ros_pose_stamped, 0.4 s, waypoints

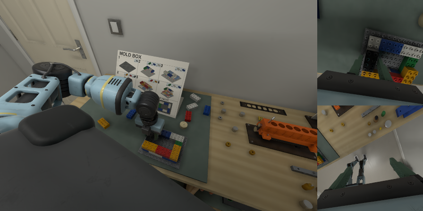R 368 -330 332, 0 0 -100, 0 -100 0, 110. L 373 244 53, 2 1 -100, 18 -98 0, 41. Base. Head 33 45. Camera 129 44 564, 59 38 -71, 54 -84 0
right_pose: {position: {x: 0.3683, y: -0.3304, z: 0.3320}, orientation: {x: -1.000, y: 0.000, z: -0.002, w: 0.001}}
right_gripper: {position: 0.1100}
left_pose: {position: {x: 0.3730, y: 0.2441, z: 0.0534}, orientation: {x: -0.996, y: -0.092, z: -0.012, w: 0.001}}
left_gripper: {position: 0.0413}
base: {forward: 0.0000, left: 0.0000, turn_left: 0.000}
head: {pan: 0.576, tilt: 0.787}

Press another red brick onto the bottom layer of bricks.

right_pose: {position: {x: 0.3680, y: -0.3303, z: 0.3318}, orientation: {x: -1.000, y: 0.000, z: -0.002, w: 0.001}}
left_pose: {position: {x: 0.3830, y: 0.2394, z: 0.0859}, orientation: {x: -0.995, y: -0.095, z: -0.025, w: 0.005}}
base: {forward: 0.0000, left: -0.0001, turn_left: 0.000}
